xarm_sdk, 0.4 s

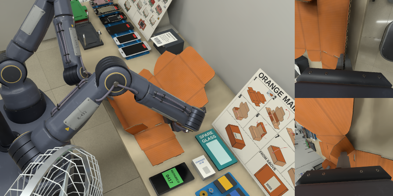R 556 -143 54, 0 71 -71, 0 -71 -71, 0. L 388 42 37, 53 0 -85, -85 0 -53, 3. Base. Camera 149 -735 977, 31 57 -76, 90 -44 3
right.set_servo_cartesian([556.3, -142.8, 54.5, -135.0, 0.0, 0.3])
right.set_gripper_position(0)
left.set_servo_cartesian([388.4, 42.2, 36.6, -147.7, -0.1, -89.8])
left.set_gripper_position(21)
base.move(0.0, 0.0, 0.0)

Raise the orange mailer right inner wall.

right.set_servo_cartesian([553.4, -223.6, 85.1, -137.0, 0.2, 0.3])
right.set_gripper_position(309)
left.set_servo_cartesian([389.0, 42.5, 39.1, -148.2, -2.4, -89.9])
left.set_gripper_position(0)
base.move(0.0, 0.1, 0.0)
